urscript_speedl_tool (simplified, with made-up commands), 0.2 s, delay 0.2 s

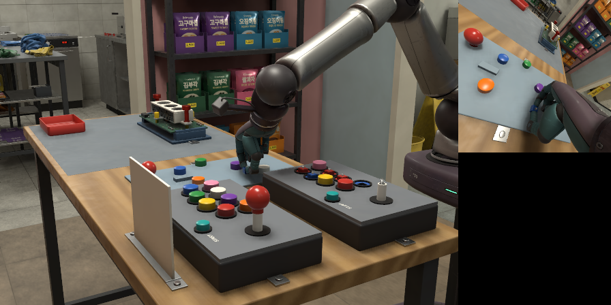R 36 355 1072, 0 100 0, -30 0 95, 3, tips 17 33 106, 18 59 108, 6 44 70, -10 40 62, -21 39 56. Camera 363, 0 28 96, 100 1 0

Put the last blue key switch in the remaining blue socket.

speedl(in_tool([-0.100, -0.169, -0.088, 0.00, 0.00, -0.12]), a=5)
rq_move(252)
set_thumb([0.000, -0.005, 0.003])
set_index([0.000, 0.005, 0.002])
set_middle([0.000, 0.000, 0.010])
set_ring([0.000, 0.000, 0.000])
set_little([0.000, 0.000, 0.000])
